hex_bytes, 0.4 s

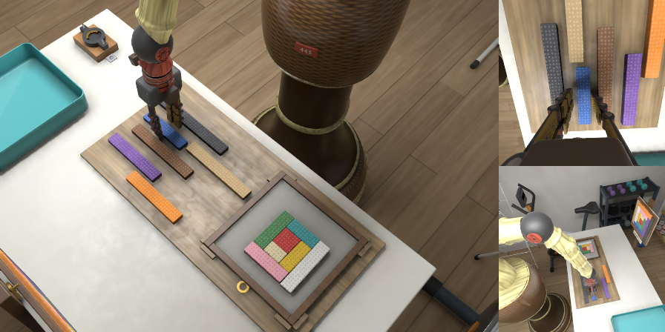R -169 1054 749, -1 100 0, -69 -1 -72, 39. Base. Camera 1093, 3 86 52, 100 -3 0

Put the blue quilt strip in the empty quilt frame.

80A82281F800800800B50800800800
